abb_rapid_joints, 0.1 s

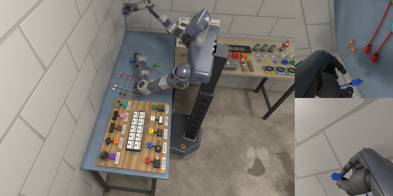R joints 41 85 -38 62 114 -61 23, 625 -164 565, 3 96 -29, 93 8 35, 1, tips 15 36 125, 16 60 125, 7 45 62, -10 43 56, -22 42 51. L joints -2 58 -74 64 41 -31 -45, 591 -192 106, 75 -12 -65, 15 99 -2, 19, tips 15 -23 124, 16 -70 125, 6 -43 74, -10 -40 66, -21 -39 60. Torso joints 648. Base. Camera 27 1075 1289, 20 -58 -79, -95 -32 0
T_ROB_R: MoveAbsJ [40.6,85.3,-38.4,62.4,113.8,-60.6,22.7], vmax, fine, tool0;
T_ROB_R: g_MoveTo 0.9;
T_ROB_R: Set_thumb [15.3,36.3,124.6];
T_ROB_R: Set_index [15.6,59.6,125.3];
T_ROB_R: Set_middle [6.8,44.9,62.4];
T_ROB_R: Set_ring [-10.4,43.1,55.6];
T_ROB_R: Set_little [-22.0,41.7,50.8];
T_ROB_L: MoveAbsJ [-2.4,58.3,-73.9,63.9,40.5,-30.5,-45.3], vmax, fine, tool0;
T_ROB_L: g_MoveTo 18.9;
T_ROB_L: Set_thumb [15.1,-22.8,123.8];
T_ROB_L: Set_index [15.5,-70.0,125.2];
T_ROB_L: Set_middle [6.4,-43.3,74.2];
T_ROB_L: Set_ring [-9.8,-40.2,66.2];
T_ROB_L: Set_little [-21.4,-39.4,59.7];
Set_torso [648.3];
Set_base [0.0,0.0,0.0];

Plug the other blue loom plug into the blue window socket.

T_ROB_R: MoveAbsJ [40.6,85.3,-38.4,62.5,113.8,-60.6,22.7], vmax, fine, tool0;
T_ROB_R: g_MoveTo 0.0;
T_ROB_R: Set_thumb [17.8,54.7,118.2];
T_ROB_R: Set_index [18.6,41.5,118.3];
T_ROB_R: Set_middle [6.8,44.9,63.2];
T_ROB_R: Set_ring [-10.2,42.6,55.6];
T_ROB_R: Set_little [-21.5,41.6,50.7];
T_ROB_L: MoveAbsJ [-4.9,61.1,-76.9,54.2,57.0,-25.0,-59.3], vmax, fine, tool0;
T_ROB_L: g_MoveTo 18.6;
T_ROB_L: Set_thumb [15.2,-22.9,123.8];
T_ROB_L: Set_index [15.6,-70.0,125.1];
T_ROB_L: Set_middle [6.4,-43.3,74.5];
T_ROB_L: Set_ring [-9.8,-40.6,66.5];
T_ROB_L: Set_little [-20.9,-39.7,59.8];
